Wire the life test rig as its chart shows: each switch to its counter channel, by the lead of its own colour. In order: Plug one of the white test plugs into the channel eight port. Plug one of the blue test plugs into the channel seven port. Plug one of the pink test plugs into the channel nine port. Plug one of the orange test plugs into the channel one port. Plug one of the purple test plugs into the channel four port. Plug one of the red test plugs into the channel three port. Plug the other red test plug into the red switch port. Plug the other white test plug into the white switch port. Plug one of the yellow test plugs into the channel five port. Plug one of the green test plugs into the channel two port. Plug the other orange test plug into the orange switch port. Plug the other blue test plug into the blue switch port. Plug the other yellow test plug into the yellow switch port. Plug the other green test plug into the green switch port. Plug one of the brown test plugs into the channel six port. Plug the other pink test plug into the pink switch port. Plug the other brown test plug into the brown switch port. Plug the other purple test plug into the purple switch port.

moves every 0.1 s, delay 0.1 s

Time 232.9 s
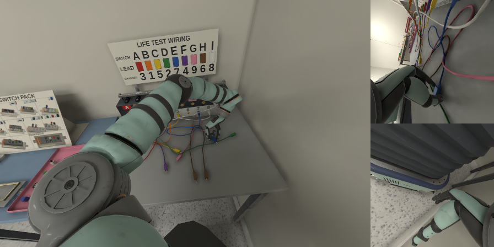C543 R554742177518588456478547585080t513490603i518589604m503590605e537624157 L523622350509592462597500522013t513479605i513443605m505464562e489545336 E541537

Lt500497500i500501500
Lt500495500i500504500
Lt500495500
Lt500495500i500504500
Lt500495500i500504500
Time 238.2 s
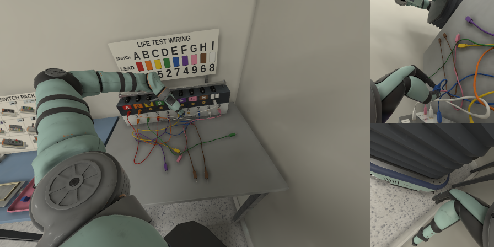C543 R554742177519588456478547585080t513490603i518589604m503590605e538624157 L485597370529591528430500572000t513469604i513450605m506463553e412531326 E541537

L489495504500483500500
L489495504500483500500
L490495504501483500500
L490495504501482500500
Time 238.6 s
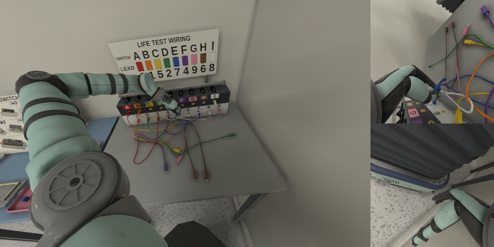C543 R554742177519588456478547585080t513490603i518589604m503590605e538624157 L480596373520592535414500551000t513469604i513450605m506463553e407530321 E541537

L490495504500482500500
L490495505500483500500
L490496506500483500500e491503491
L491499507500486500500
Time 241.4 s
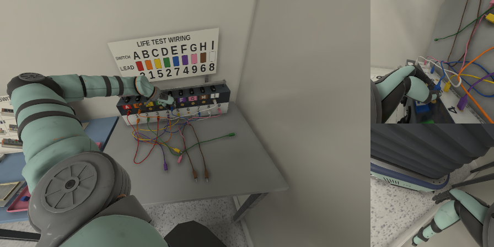C543 R554742177519588456478547585080t513490603i518589604m503590605e537624157 L472598385503592539400500507000t514469604i513450605m506463553e405530320 E541537

hold
hold
L498498500500501500500t501479491i504521491
L497498501499502500500t503468482i507531481
L497498504t504465479i508534478
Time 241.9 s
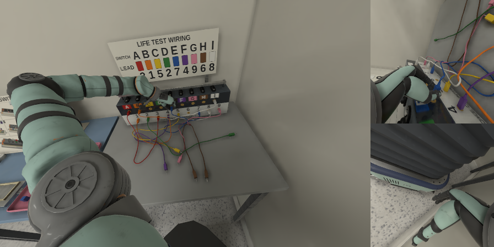C543 R554742177519588456478547585080t513490603i518589604m503590605e537624157 L471598385503592539400500508000t514469604i513450605m506463553e405530320 E541537

L497499507500501500500t504465478i508534477
L497499508t504465479
L497500509t504466479i508535477
L497500511
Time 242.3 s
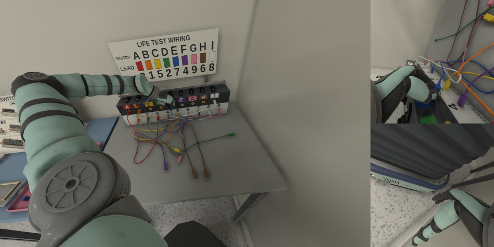C543 R554742177518588456478547585080t513490603i518589604m503590605e537624158 L470598387504592538400500510000t515468604i514450605m506463553e406530321 E541537

L496501512
L496501510t500467480
L497501505
L499499502t498469481i508536476
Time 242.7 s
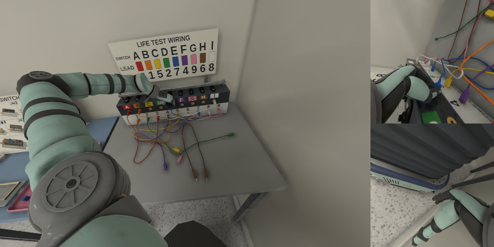C543 R554742178518588456478547585080t513490603i518589604m503590605e537624158 L470598390504592538401500510000t518466603i513449605m506463553e407530323 E541537

L500499500
L500499500
hold
hold
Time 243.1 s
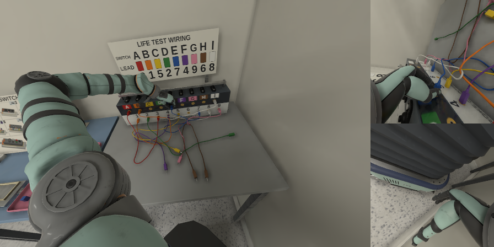C543 R554742177519588456478547585080t513490603i518589604m503590605e537624157 L471598389504592538400500510000t517466603i513449605m506463553e407530322 E541537

L500498499t498469481i508537475
L500498497
hold
Lt499475487i506530483
Lt499491497i502511496
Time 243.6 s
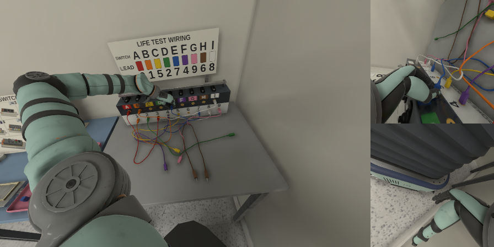C543 R554741177519588456478547585080t513490603i518589604m503590605e537624157 L471598388504592538400500509000t516467603i513449605m506463553e407530321 E541537

Lt500501500i500499500
Li500499500
Lt500501500i500499500
Lt500502500i500499500
Lt500507500i500495500m500500501
Lt498509500i500494499m500502503
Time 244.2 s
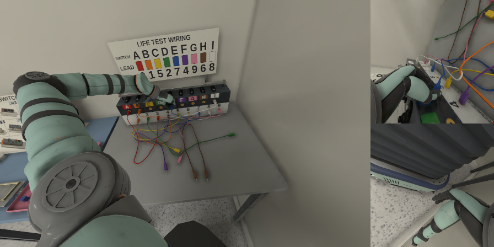C543 R554741177519588456478547585080t513490603i518589604m503590605e537624157 L471598388504592538400500509002t516469604i513446606m506463553e407530321 E541537

Li500497500m500501506
Lt498504501i500501500m500499506
L500496497i500502500m500500505
L501489492500501500500t499500500m500500502
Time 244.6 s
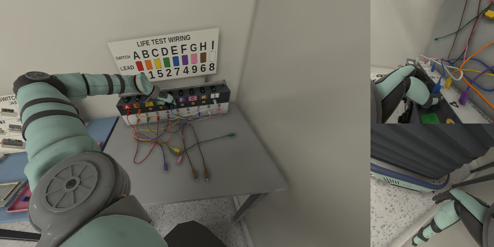C543 R554741177519588456478547585080t513490603i518589604m503590605e537624157 L471598388504592538400500509012t514478604i513442605m506464558e407530321 E541537

L501483487500503500500t499500500m500500502
L501487483500509500500m500500502
L501494481499515500500
L501500482499518500500
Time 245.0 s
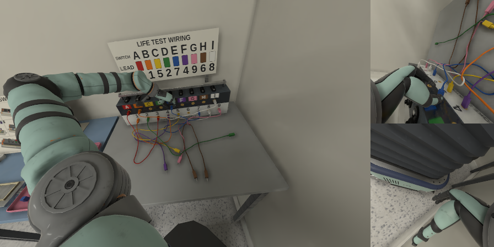C543 R554741177519588456478547585080t513490603i518589604m503590605e537624157 L471593384506592538401500516012t513478604i513444605m506464561e404530318 E541537

L501503483499519500500
L501504484499518501500
L501504484499518501500
L501504484499518501500
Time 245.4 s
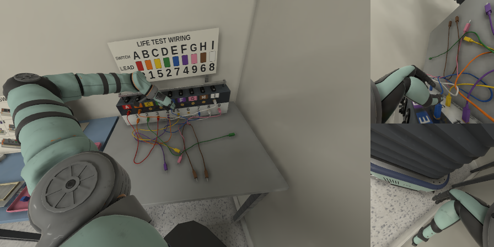C543 R554741177519588456478547585080t513490603i518589604m503590605e537624157 L472595376516593534409500542012t513478605i513444605m506464562e404530318 E541537

L501504484499518501500
L501504484499518501500
L502503484499518501500
L502503484499518501500
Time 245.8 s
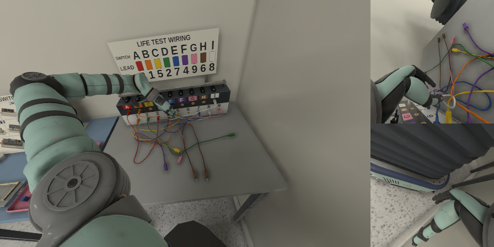C543 R554741177519588456478547585080t513490603i518589604m503590605e537624157 L472597370523593528424500565012t513478605i513444605m506464562e406530320 E541537

L501504484499518501500
L501504484499518501500
L501504485499518501500
L502504485499518501500
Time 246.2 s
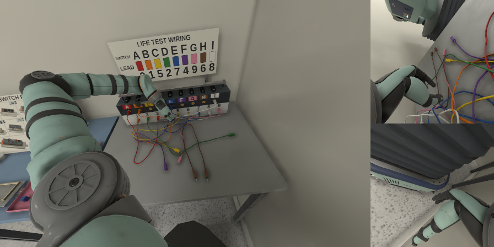C543 R554741177519588456478547585080t513490603i518589604m503590605e537624157 L473600363529594519445500584012t513478605i513444605m506464562e409531323 E541537

L502504484499518501500
L501503484500518501500
L502503484500518501500
L502504484500518501500e510499507
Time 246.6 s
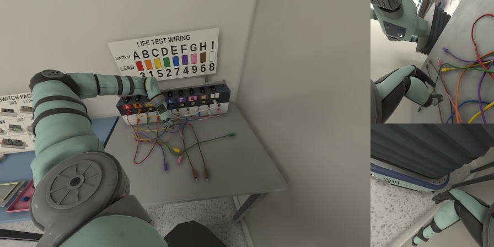C543 R554741177519588456478547585080t513490603i518589604m503590605e537624157 L474602356532594510470500595012t513478605i513444605m506464562e411531326 E541537

L502504484500518501500e510499507
L502503484500518501500e509499506
L501504484500518501500
L501504484500518501500
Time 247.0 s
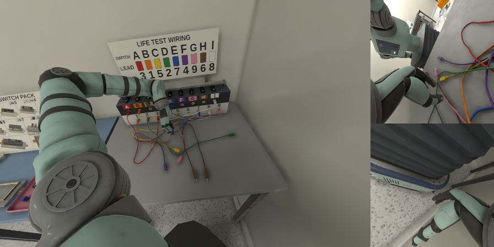C543 R554741177519588456478547585080t513490603i518589604m503590605e537624157 L474605349532595501498500600012t513478605i513444605m506464562e415531328 E541537

L502504485500518501500
L503504484500518501500
L502504484500518501500
L502505484500518501500
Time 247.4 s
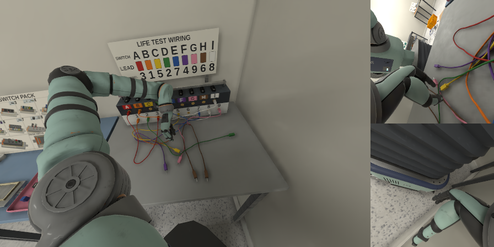C543 R554741177519588456478547585080t513490603i518589604m503590605e537624157 L475607343530595492525500597012t513478605i513444605m506464562e419531331 E541537

L502507485501517501500
L502508488501513501500
L501508492500508500500
L500507496500504500500
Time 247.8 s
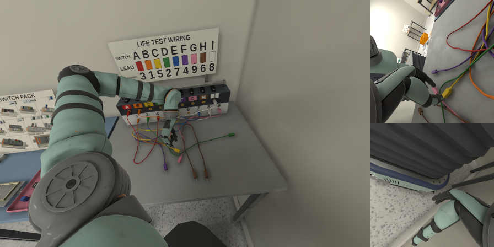C543 R554741177519588456478547585080t513490603i518589604m503590605e537624157 L476611337526596486548499588012t513478605i513444605m506464562e423532333 E541537

L500505498
hold
L500499499
hold
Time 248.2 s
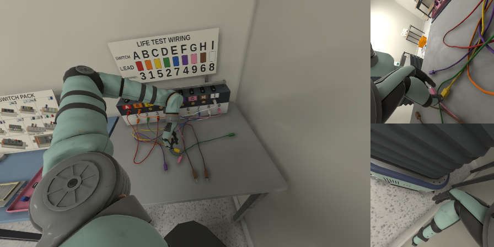C543 R554741177519588456478547585080t513490603i518589604m503590605e537624157 L476614336526595485551500586012t513478605i513444605m506464562e424533334 E541537

hold
L501507498500501501500
L503515497
L502515498500501500500
L501511499
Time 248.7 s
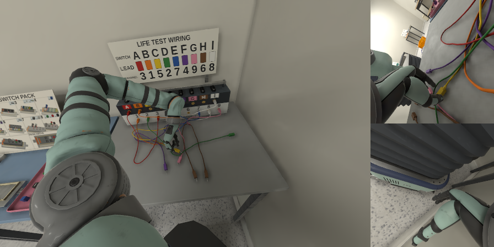C543 R554741177519588456478547585080t513490603i518589604m503590605e537624157 L477618335525596484552500585012t513478605i513444605m506464562e427534336 E541537

L500506499e505500502
L500502498
L500500498
hold
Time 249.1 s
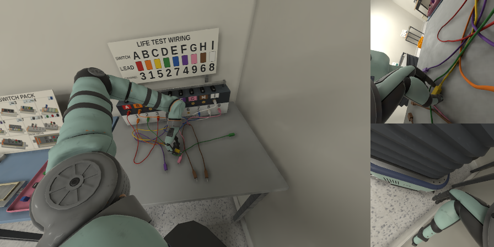C543 R554742177519588456478547585080t513490603i518589604m503590605e537624157 L477622335525596485552500585012t513478605i513444605m506464562e429535337 E541537

hold
Lt500495500i500504500
hold
Lt500495500i500504500
Lt500495500i500505500
Lt500495500
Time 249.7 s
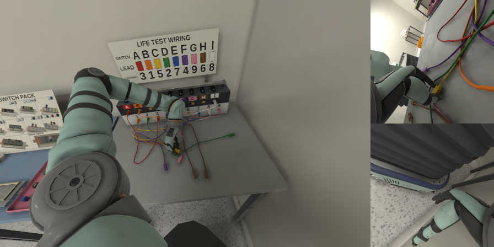C543 R554742177519588456478547585080t513490603i518589604m503590605e537624157 L477622335525596485552500585006t513474605i513447605m506464562e428535337 E541537

Lt500495500i501505500
Lt500498499i500502499
Lt501495498i501506498m500500499
Lt501491496i502509496m500500497
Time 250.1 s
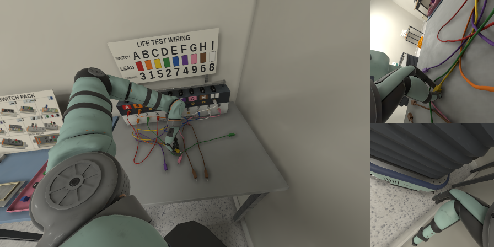C543 R554742177519588456478547585080t513490603i518589604m503590605e537624157 L477621335525596485552500585002t513472605i513450606m506464562e428535337 E541537

Lt501492498i501507498
Lt500496499i500504499m500500497
Lm500500497
hold
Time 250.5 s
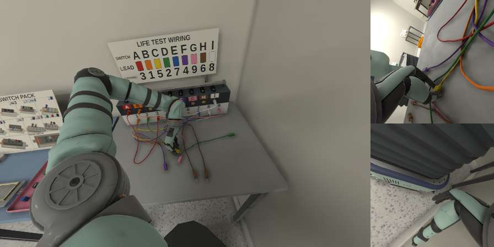C543 R554742177519588456478547585080t513490603i518589604m503590605e537624157 L477622335525596485552500585001t513471604i513450605m506464559e428535337 E541537

Lm500500498
hold
L500498499t501494498i501506498
L498493500t501492498i501507498m500499498
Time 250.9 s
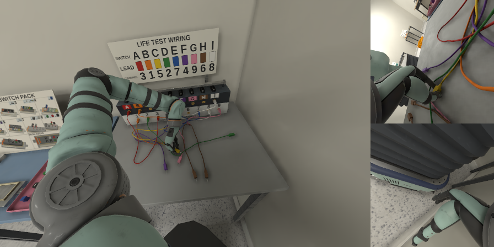C543 R554742177519588456478547585080t513490603i518589604m503590605e537624157 L477622335525596485552500585002t513471604i513450605m506463557e428535337 E541537

L496487501m500500498
L496477502500499500500i501508498m500500498
L496470502500497500500m500500498
L495472504500492500500t501491497i502509497
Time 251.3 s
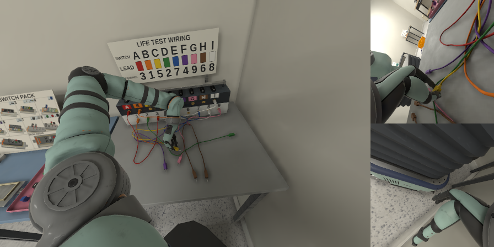C543 R554741177519588456478547585080t513490603i518589604m503590605e537624157 L475616336525596485552500586001t513471604i513450605m506463555e426533335 E541537

L493478507500486500500t501489496i502511496m500499499
L491485509500484500500t501487496i502513495
L490489509500483501500t501492497i501508497m500499499
L490491509500483501500
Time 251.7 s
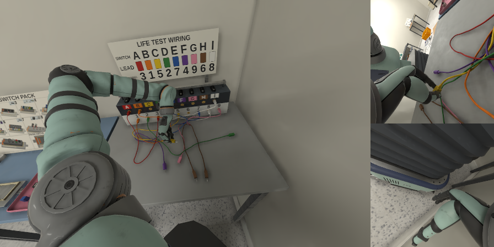C543 R554742177519588456478547585080t513490603i518589604m503590605e537624157 L472607340528596490536500593001t513471604i513451605m506462553e418531330 E541537

L491492509500483500500
L491493508500483500500t501492498
L491493508500483500500
L491493509500483500500
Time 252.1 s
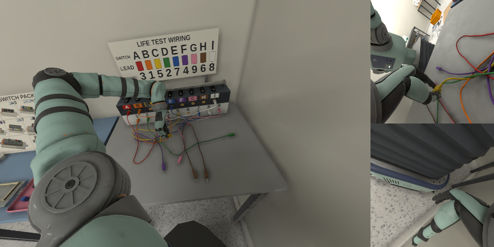C543 R554742177519588456478547585080t513490603i518589604m503590605e537624157 L468604344529596497510500599002t513471604i513451605m506462552e412530326 E541537

L491494509500483500500
L491495508500483500500
L491495508500483500500
L491494509500483500500
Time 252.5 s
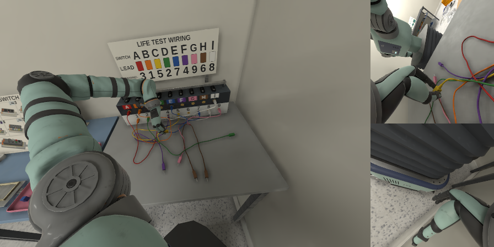C543 R554742177519588456478547585080t513490603i518589604m503590605e537624157 L465602349528596504484500599002t513471604i513451605m506462552e407530322 E541537

L491494509501483500500
L491495508501483500500
L491495508500483500500
L491494508500483500500
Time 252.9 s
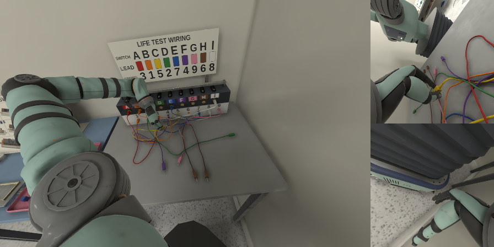C543 R554742177519588456478547585080t513490603i518589604m503590605e537624157 L461600354526596512459500591002t513471604i513451605m506462552e403530317 E541537

L492494509501483500500
L492495509501483500500
L491495508500483500500e491504490
L491495508500483500500
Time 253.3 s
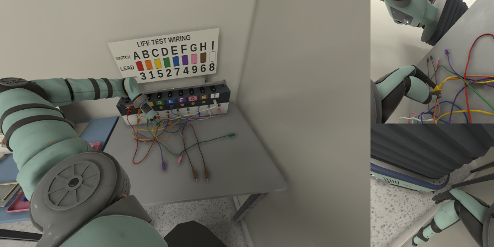C543 R554742177519588456478547585080t513490603i518589604m503590605e537624157 L457599358522596519437500577002t513471604i513451605m506462552e399530313 E541537

L492495509500483499500
L492495509500483500500
L492494509501484500500
L492494508501483500500
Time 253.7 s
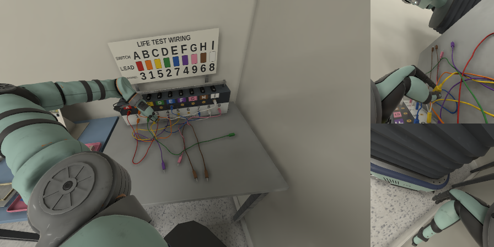C543 R554742177519588456478547585080t513490603i518589604m503590605e538624157 L453598363517596523419500558002t513471604i513451605m506462552e396531309 E541537

L492494508500483500500
L491494509500483500500
L492495510501483500500
L492494509501483500500
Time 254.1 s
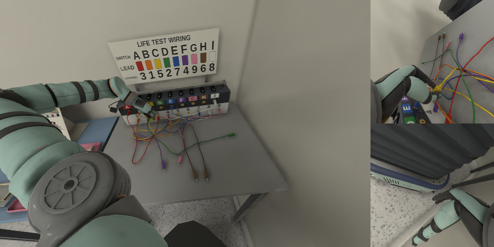C543 R554742177519588456478547585080t513490603i518589604m503590605e538624157 L449596368511596527406500535002t513471604i513451605m506462552e393531305 E541537

L492494509500483500500
L492494510500483500500
L492495511501484500500e497502495
L493499511501486500500
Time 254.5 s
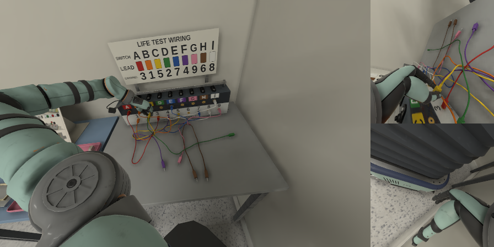C543 R554742177519588456478547585080t513490603i518589604m503590605e538624157 L445594372503596529400500510002t513471604i513451605m506462552e392530302 E541537

L495503512500489500500
L497505511500493501500
L499506508
L499504505
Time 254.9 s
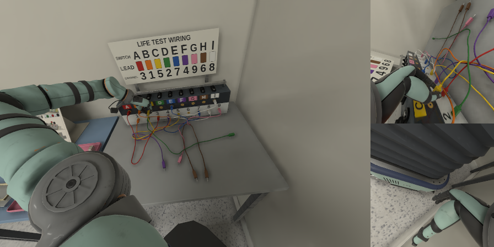C543 R554741177519588456478547585080t513490603i518589604m503590605e538624157 L442596378498596529400500493002t513471604i513451605m506462552e393531303 E541537

L500501502
L500499500
L500499499
hold
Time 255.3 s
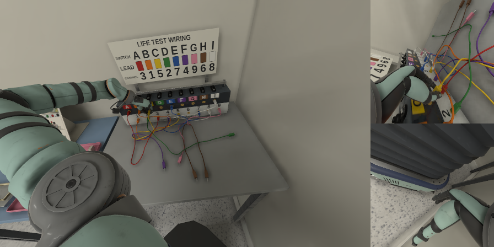C543 R554741177519588456478547585080t513490603i518589604m503590605e537624157 L442598380498596529400500493002t513471604i513451605m506462552e393531305 E541537

hold
hold
hold
hold
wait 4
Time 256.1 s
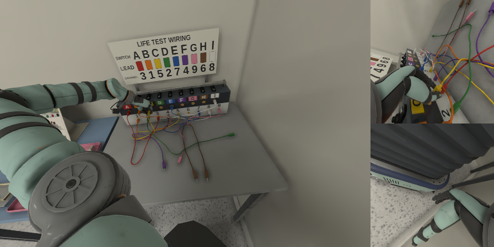C543 R554741177519588456478547585080t513490603i518589604m503590605e537624157 L442598380498596529400500493002t513471604i513451605m506462552e393531305 E541537

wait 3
L501498502498500499500
L502497504496500499500
L502497503496500500500
L502497502497500500500
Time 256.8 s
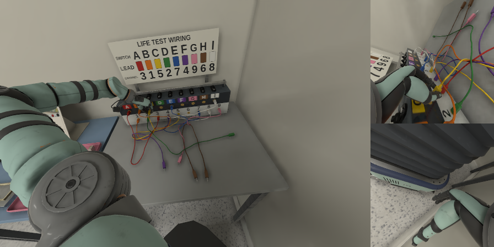C543 R554741177519588456478547585080t513490603i518589604m503590605e538624157 L442598381498597526400500493002t513471604i513451605m506462552e395531307 E541537

L501497503
L500498503
L499499503
L500498502
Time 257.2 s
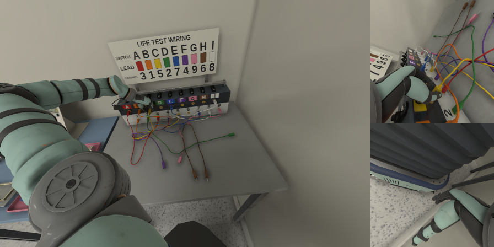C543 R554741177519588456478547585080t513490603i518589604m503590605e537624157 L442597383499597523400500493002t513471604i513451605m506462552e396531309 E541537

hold
Lt501490497
Lt501488496i501510496
Lt501486495i502512495
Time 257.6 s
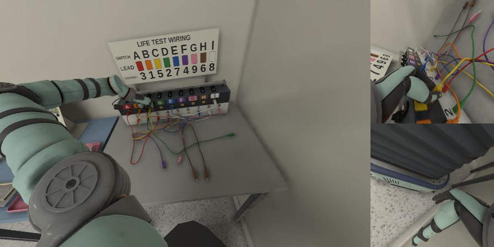C543 R554742177519588456478547585080t513490603i518589604m503590605e537624157 L442597383499597524400500493002t514471604i513451605m506462552e396531309 E541537

Lt501485495i502514495
Lt501484494
Lt501483493i503516493
Lt501483493i503518492
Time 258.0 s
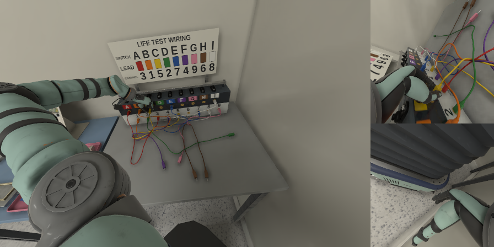C543 R554742177519588456478547585080t513490603i518589604m503590605e537624157 L442597383499597524400500493001t514470604i513451605m506462552e396531309 E541537

hold
L500499499503500500500t500489496i500512495
L501499498509501500500
L501498497510502500500t503495499i494506498
